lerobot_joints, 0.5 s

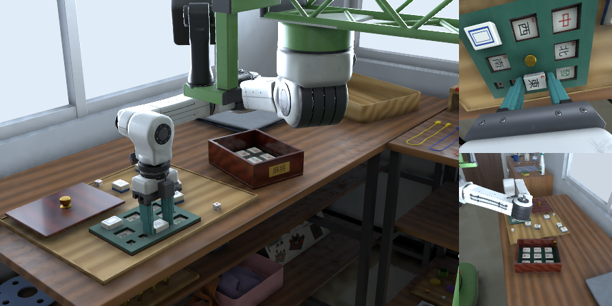R joints 35 77 -98 122 -105 91 90, 629 153 35, 0 0 -100, -3 -100 0, 48. Torso joints 312. Base. Camera -253 926 675, 60 -70 -38, -76 -65 -1
{"j1.pos": 35.0, "j2.pos": 77.1, "j3.pos": -97.6, "j4.pos": 122.5, "j5.pos": -104.9, "j6.pos": 90.8, "j7.pos": 90.0, "grip.pos": 51, "t1.pos": 311.7, "forward.pos": 0.0, "left.pos": 0.0, "turn_left.pos": 0.0}

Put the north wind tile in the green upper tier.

{"j1.pos": 36.9, "j2.pos": 82.4, "j3.pos": -93.2, "j4.pos": 119.4, "j5.pos": -98.3, "j6.pos": 91.0, "j7.pos": 69.8, "grip.pos": 51, "t1.pos": 311.7, "forward.pos": 0.0, "left.pos": 0.0, "turn_left.pos": 0.0}
